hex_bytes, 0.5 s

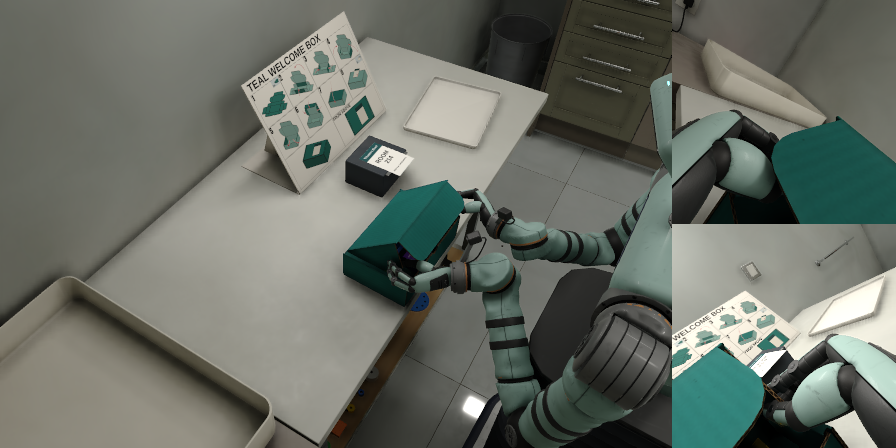R 240 911 912, -97 14 20, 20 0 98, 4, tips 11 27 105, 19 43 106, 3 44 104. L 112 909 730, -74 16 65, 66 0 75, 0, tips 14 -33 104, 18 -43 105, 3 -44 105. Base. Camera 1860, 0 73 68, 100 0 0

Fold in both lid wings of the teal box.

79A72E55188B8007FBA968127987F67E98BA7E980089E801800800800800800800FFF7F27F680D800800800800800800800800800
